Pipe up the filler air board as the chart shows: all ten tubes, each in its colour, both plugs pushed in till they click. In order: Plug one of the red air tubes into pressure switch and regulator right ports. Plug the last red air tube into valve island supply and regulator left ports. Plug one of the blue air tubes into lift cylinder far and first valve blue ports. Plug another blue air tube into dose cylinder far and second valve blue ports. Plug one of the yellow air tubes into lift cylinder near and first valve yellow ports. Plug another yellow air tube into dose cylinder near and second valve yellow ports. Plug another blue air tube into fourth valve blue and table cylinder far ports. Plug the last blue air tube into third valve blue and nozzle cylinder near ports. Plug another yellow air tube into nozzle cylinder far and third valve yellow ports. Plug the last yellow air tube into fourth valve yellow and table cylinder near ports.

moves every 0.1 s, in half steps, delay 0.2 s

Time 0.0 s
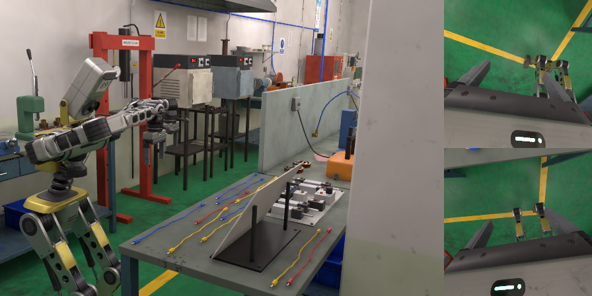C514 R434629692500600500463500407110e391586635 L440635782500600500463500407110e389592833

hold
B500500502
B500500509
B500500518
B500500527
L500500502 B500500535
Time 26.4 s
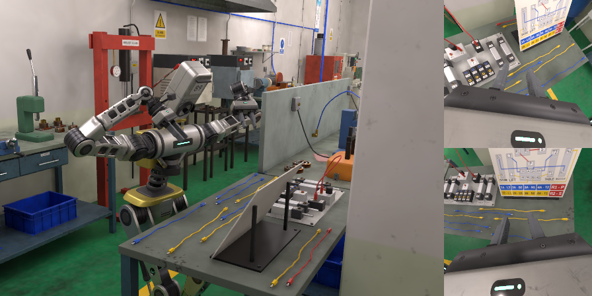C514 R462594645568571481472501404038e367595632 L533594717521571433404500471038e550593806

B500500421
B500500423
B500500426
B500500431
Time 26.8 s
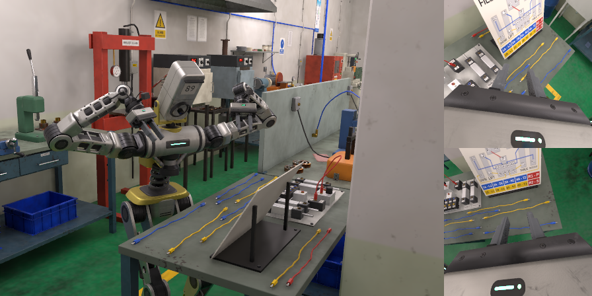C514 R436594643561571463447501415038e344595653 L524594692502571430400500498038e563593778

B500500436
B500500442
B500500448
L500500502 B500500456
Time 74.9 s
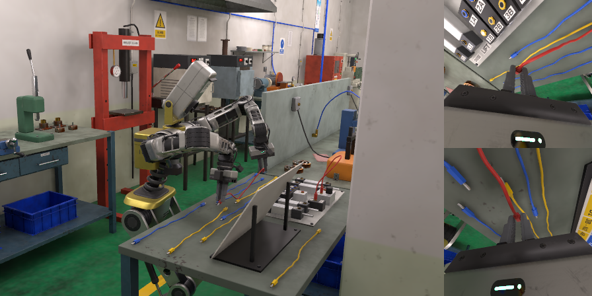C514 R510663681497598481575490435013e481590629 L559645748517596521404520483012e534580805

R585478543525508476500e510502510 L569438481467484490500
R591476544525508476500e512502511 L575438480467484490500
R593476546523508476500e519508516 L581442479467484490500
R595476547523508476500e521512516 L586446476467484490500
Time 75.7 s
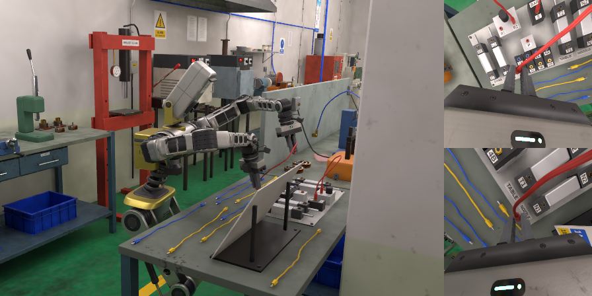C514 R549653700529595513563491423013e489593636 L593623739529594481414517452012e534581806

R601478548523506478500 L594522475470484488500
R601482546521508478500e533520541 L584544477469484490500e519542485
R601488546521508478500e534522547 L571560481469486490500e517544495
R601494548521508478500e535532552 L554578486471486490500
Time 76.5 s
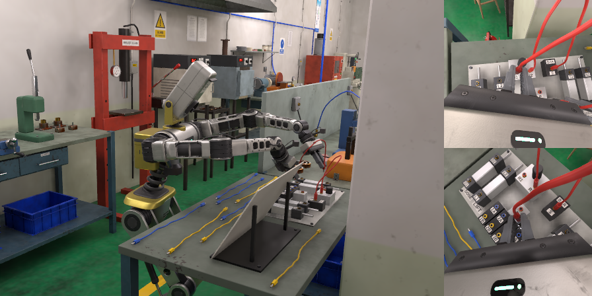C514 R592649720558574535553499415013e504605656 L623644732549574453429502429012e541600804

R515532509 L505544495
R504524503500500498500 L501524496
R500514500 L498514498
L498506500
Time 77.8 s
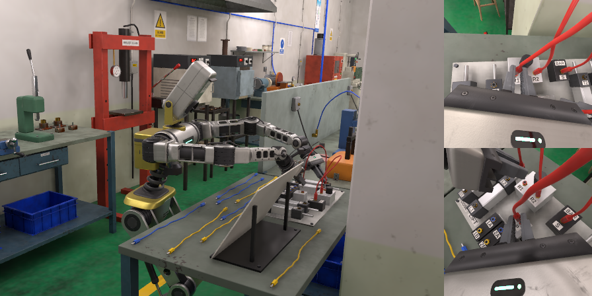C514 R597656723561570537552500414013e505611660 L624655731551571451431500428012e542606803

R499510494 L498504500
R500510498 L500508500
R500510500 L500510500
R500510500 L500510500
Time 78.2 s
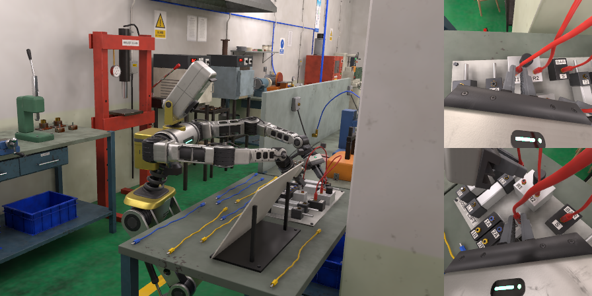C514 R597658722561570537552500414013e505612660 L624657731548574453431500428012e542607802

R500510500 L500510500
R500512500 L500510500
R500512500 L500510500
R498514500 L500512500
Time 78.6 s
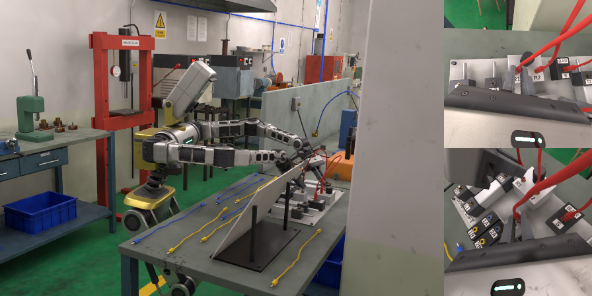C514 R597660722561570537552500415013e505614660 L624659731548574453431500428012e542608801

L500512502
L498510502
hold
hold
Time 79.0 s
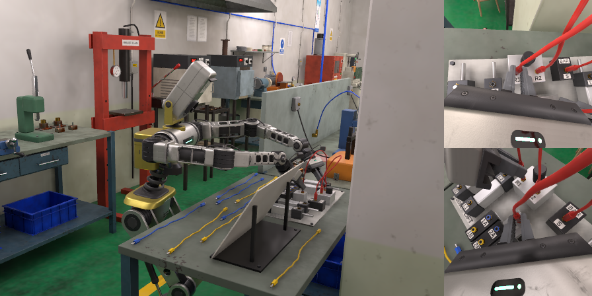C514 R597661722562569537552500414013e505614660 L624659730549573453431500428012e542608801

hold
hold
R498510500 L498512502
R500516500 L498518502
R500520500 L498522502
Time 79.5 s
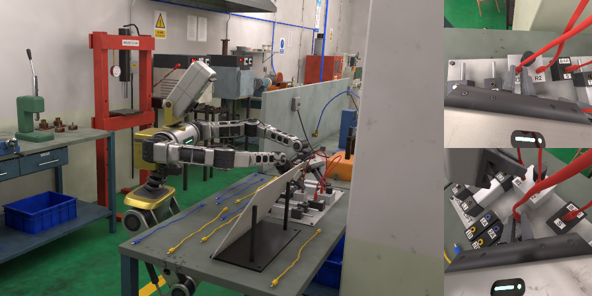C514 R597661722561570537552500414013e505615660 L624660730549573453431500428012e542608802

R500524500 L498524502
R500528500 L498526502e503502493
R500532500e504506509 L500530500
R500532500 L500532500
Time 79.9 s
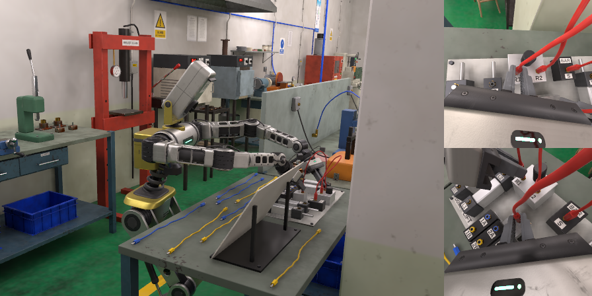C514 R597662722562569537552499414013e505616660 L624661730550572452431500428012e542609801

R500526500 L500532500
L500532500505500505500
hold
hold
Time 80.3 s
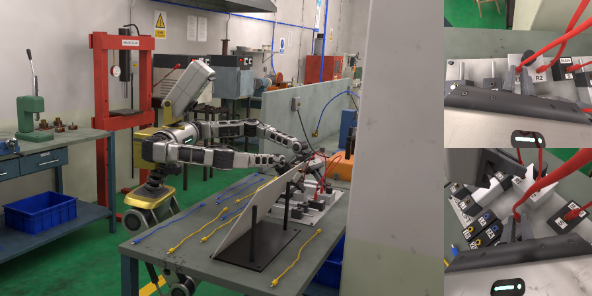C514 R597663722563568537552499414013e505615660 L624661730550572452431500428012e543608801

L500530500507500507500
L502528500510500512500
hold
L500526500
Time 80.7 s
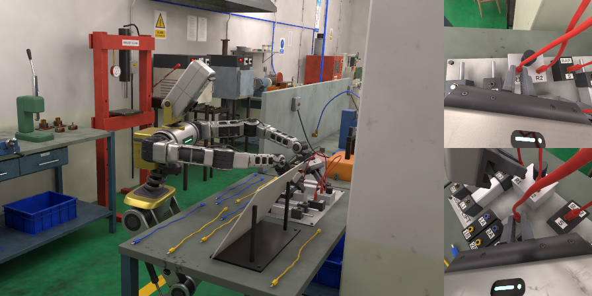C514 R597663722563568537552499414013e505615660 L625661730549574454431501427012e543608799

hold
hold
hold
hold
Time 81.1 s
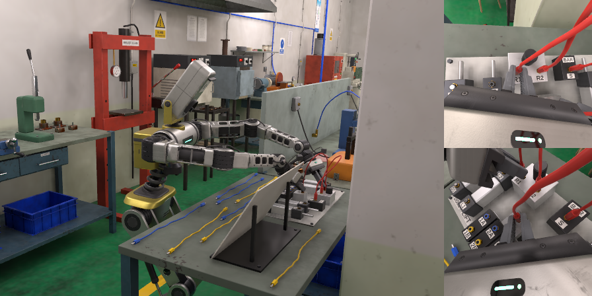C514 R597663722563568538552499414013e505615660 L625662730548576455431500427012e543609798

hold
R500514500 L500512502
R500504500497500506510 L500502502503502505510
R498502500497500506507 L500500502504502503508
R500498500500500502500 L500500502502500500500
R500496500
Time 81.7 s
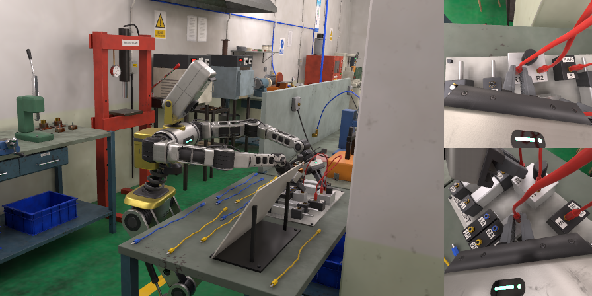C514 R597664722561570537552500415020e505615660 L625662730546577456431500428020e543608798

L498498500
R494494497 L495492503
R485484491 L490484510
R473474483498500502500 L480472519502502500500
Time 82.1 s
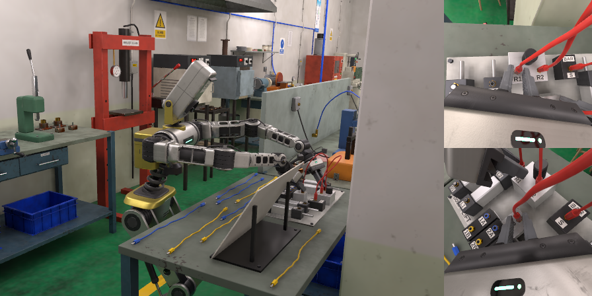C514 R597663722561570537552500415020e505614660 L624661731546577456431500428020e543607799

R461470478495498505500 L470464527506504501500
R452474472490496510500 L461470531514508503500
R445484467485494515500e482462468 L457482530522514504500
R442492464480492521500 L455490530527520505500
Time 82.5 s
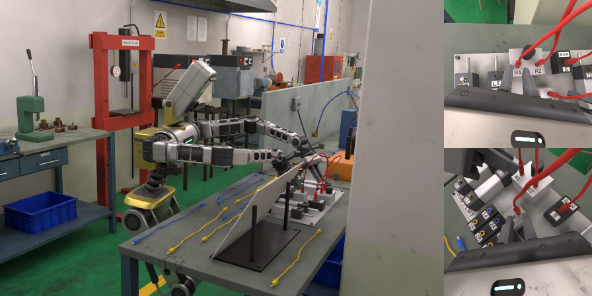C514 R589657717558574534553498415020e502608652 L618654736544579459428504430020e541602807

R440496462477492524500 L455494530531522506500e490472510
R440498462475490524500 L454494530531522506500e491468506
R440502462475490524500 L454496530531520506500
R441502460477492524500 L453498532532520504500
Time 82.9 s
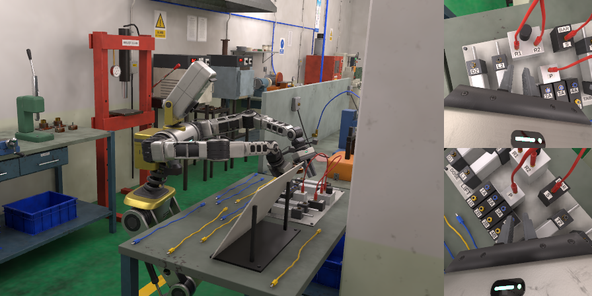C514 R577655710545585526558494419020e499601647 L609653742537588469419514442020e538596810

R441504460477492524518 L454496530532520504518
R439504460475490524500 L454496530531520506500
R439506460475490524500 L454498530531522506500
R441506460477492522500e491476496 L454498530531522506500
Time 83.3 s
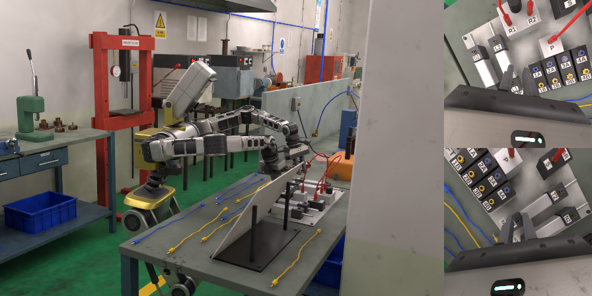C514 R564655701528595512564490424038e496597644 L599652749530594486411523460036e536592812

R440508462477492524500 L454498530533520506500e493476497
R441506460475492524500 L454500530532520504500e493476495
R441506460475492524500 L454500528532520504500e493480497
R441506460477492522500 L452502527531520506500e495484495
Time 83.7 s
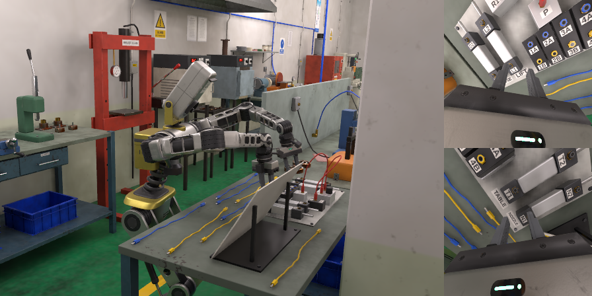C514 R549657691509599493572489431038e494592644 L587651756525596507405526484038e535587812

R441506460477490522500 L452502525531520506500e495484493
R441506460477492524500 L453504523531522506500e496484491
R442506460475492524500 L453506523531522506500
R442506460475492522500 L453508520532520504500
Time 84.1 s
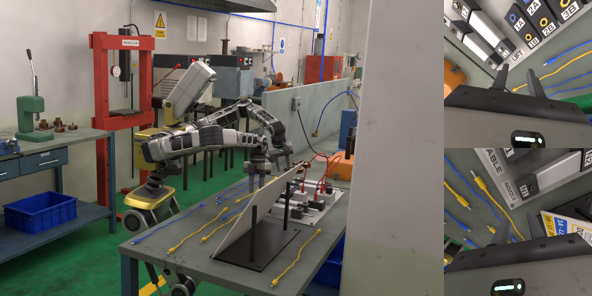C514 R536658682493597476578490438038e493590642 L576652762524593526403524506038e533583811

R441506460477492522500 L454512516532520504500
R442506460477492522500 L460514509531520506500
R442506460475492524500 L465516503531520506500
R442504460475492524500 L473522493531520506500
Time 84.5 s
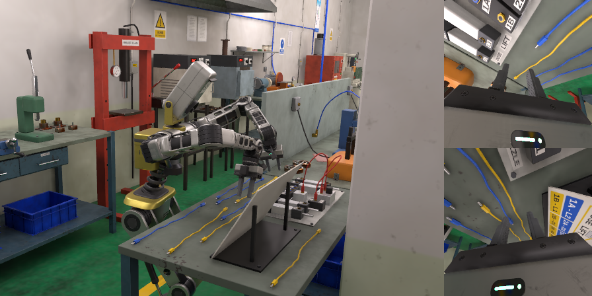C514 R523659673480589458583493445038e492589642 L567654765527586544405516526038e534581806

R444504461477492522500e500494502 L483526482531520506500
R450508464480492521500e500486508 L490528480528518503500
R459512472482494517500e503484515 L491530482524516503500
R475518483490496510500e506494513 L494532489514510503500
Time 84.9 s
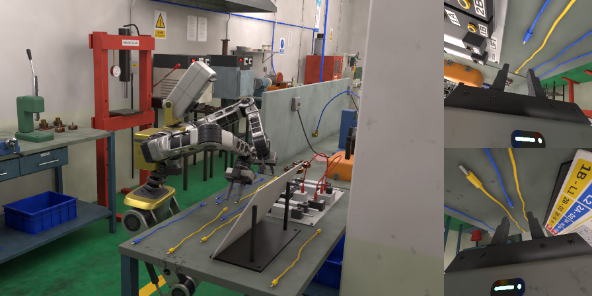C514 R511661664469576442587498451038e492588642 L562659762532575559410505543038e537583793

R487524491495498505500 L497530493506504501500
R494522497 L500522498502502500500
R498516500 L500514498
R500508500500500500500 L500508500
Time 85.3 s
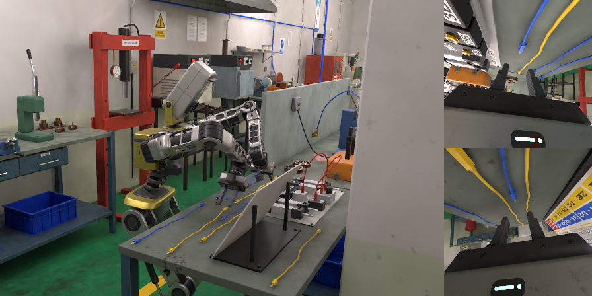C514 R507665662467571438588500453038e493588644 L562665761534570562412500548038e539586786

R502502500
L500500500
hold
hold
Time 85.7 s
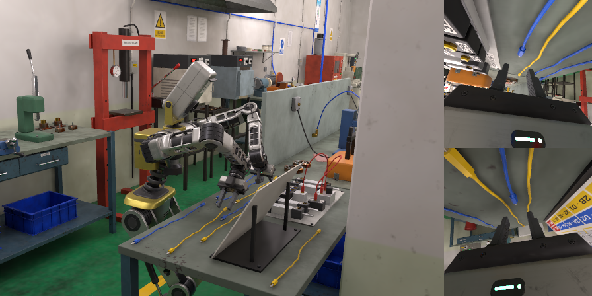C514 R507666662467571438588500453038e493589644 L562666761534571562412500548038e539587786

R500508502500500500482 L500508500500500500482
R500520502500502500500 L500518500
R500528502 L502526500e504510491
R500530502 L502530500e504512489
R502530500 L500530502
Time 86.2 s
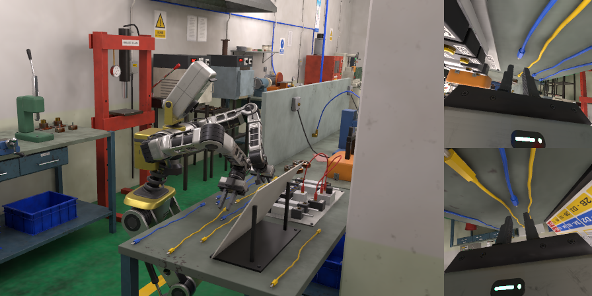C514 R507669662466571438588500452020e495591645 L562669761534571562412500548020e540589785

R502528500500502500500 L498526500500500502500
R500520500 L500520500
R500514500 L500514500e506518503
R500510500 L500508500e506520509
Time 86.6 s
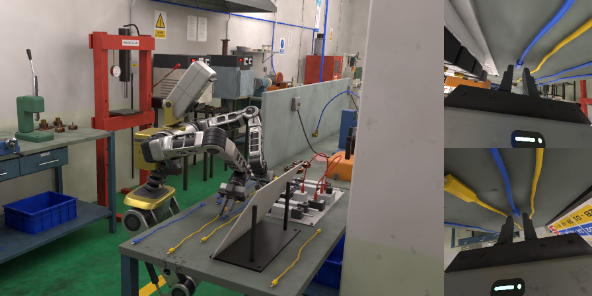C514 R507675662465570438587500451020e497595645 L562675761533571562412500548020e541592783

L500504500e504516509
R500502500 Le503510507
hold
hold
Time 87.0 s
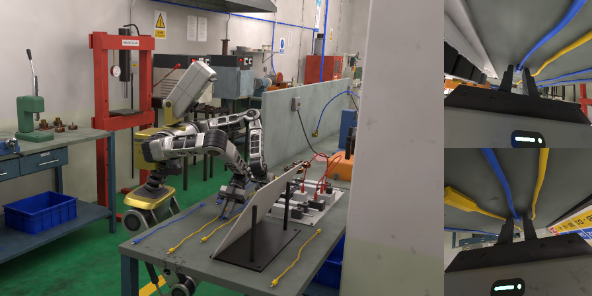C514 R507677662466570438587500451020e497596646 L562677761533571562412500548020e542596785

R500502500502500500480 L500502500500500500480
hold
R498502500500500500500
hold
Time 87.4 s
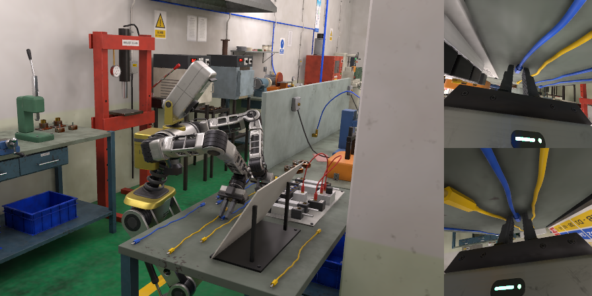C514 R507677662466571438587500451013e497596645 L562677761533571562412500548013e542596785

hold
hold
R498494502 L500492500
R499484504 L500482498
R506470509505502497500 L503472496496498499500
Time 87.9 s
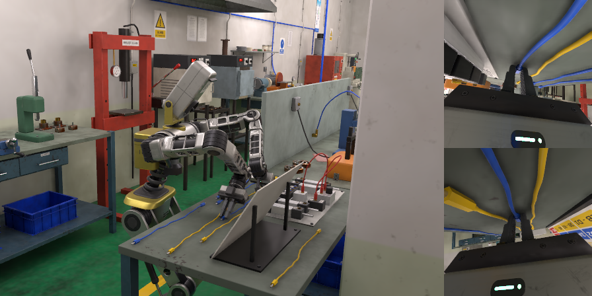C514 R507676663466571438587500452013e497596646 L562676761533571562412500548013e542595785

R513464519508502491500 L505466495488494498500
R519464530513504486500 L511468494480488496500
R523470541518506483500 L517474495474482495500
R526474544522508480500 L522480494470480496500
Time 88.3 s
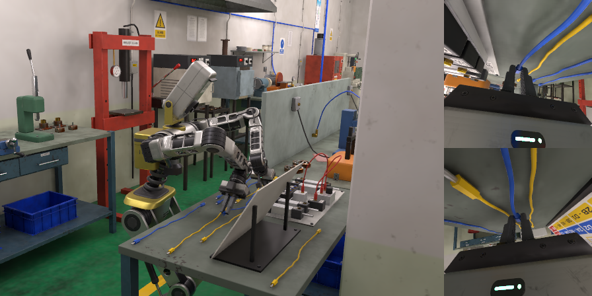C514 R510669667469576443586498450013e495591644 L563669760532575557410505543013e541591790

R528474546523508478500e485476493 L523482494468480496500
R530474546523508478500 L523482494466480496500
R529474548522508480500 L523480494467480494500e489492545
R533470551524508480500 L526476493469482494500
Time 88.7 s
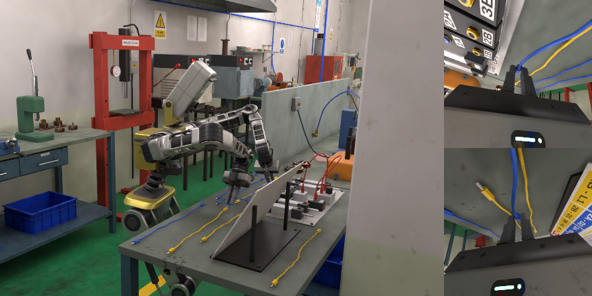C514 R515664675478587456583493445013e492587643 L567666759527585545405515528013e539590801

R536464554523508478500 L530474492468482496500
R542456557523510478500 L534472492466480496500
R545450562523508478500 L538468493469480494500
R547448564523508478500e501480518 L542466492469480494500
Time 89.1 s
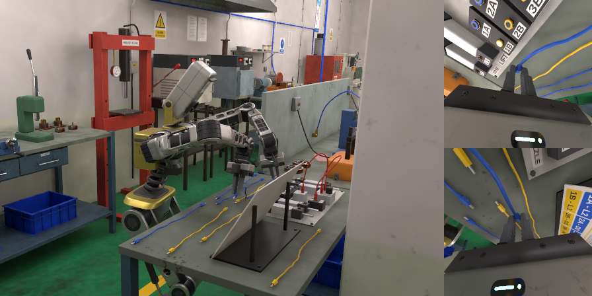C514 R523657687491596473578490438013e491584643 L573660757525593526403524509013e537590810

R548446566523508478500 L543466490466480496500
R555440566523508478500 L545466490468480496500
R557438564523508478500 L549466491469482494500
R561436565522508480500 L551466491469482494500e495502513
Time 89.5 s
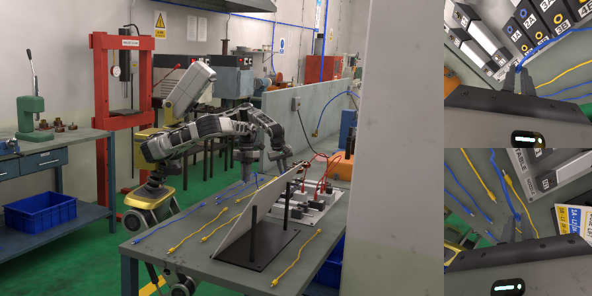C514 R535643703508599493571489431013e491580647 L584652755527596504405527485013e535591815

R565436565523508478500 L553466492468480496500e496500509
R572438561523508478500 L555466490468480496500
R576444558523508478500e515494540 L557468489469482494500
R581458556520506479500e516500542 L559472489469482494500
